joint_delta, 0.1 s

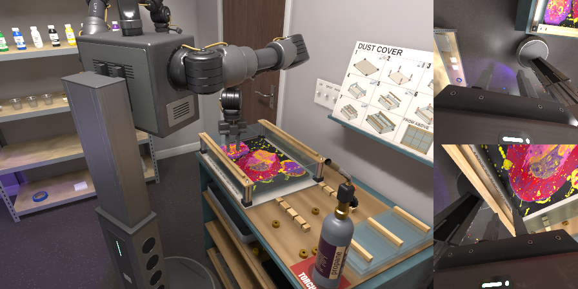R joints 92 18 -121 136 -68 -15 -20, 315 -183 1020, -7 -6 -100, 69 -72 0, 28. L joints 142 38 -130 119 -68 33 -54, 451 303 1304, 0 0 -100, -60 -80 0, 50. Torso joints 914. Base. Camera -517 -740 1588, 70 54 -48, 60 -80 -3

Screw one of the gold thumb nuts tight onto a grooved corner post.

R506620477487500528461518 L500501500501500499500500
